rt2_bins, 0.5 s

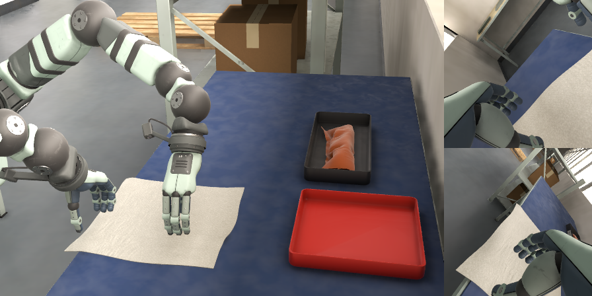R 388 -53 64, 1 0 -100, 10 99 0, 54, tips 13 5 105, 18 73 105, 4 72 105, -10 73 102. L 548 -34 64, -1 1 -100, -7 100 1, 54, tips 13 -6 105, 18 -72 105, 3 -73 105, -11 -73 102. Base. Camera 845 -838 606, -23 87 -43, 97 24 -4

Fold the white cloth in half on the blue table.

0 126 125 129 128 129 147 83 128 128 128 128 128 128 128 128 128 128 128 128 145 108 129 127 128 113 85 128 128 128 128 128 128 128 128 128 128 128 128 128 128 128
